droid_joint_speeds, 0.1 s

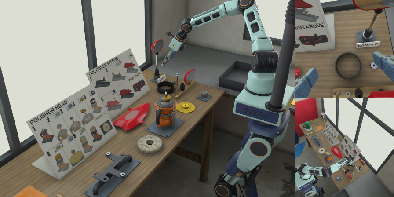R joints 58 57 60 94 119 -38 12, 655 -163 201, 43 6 -90, 16 -99 1, 124. Torso joints 415. Base. Camera -304 1548 1093, 47 -72 -51, -84 -54 -1

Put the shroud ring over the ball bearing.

[-0.16, 0.39, -0.25, -0.11, -0.24, 0.23, -0.16, 0.10, 0.000, 0.000, 0.000, 0.00]
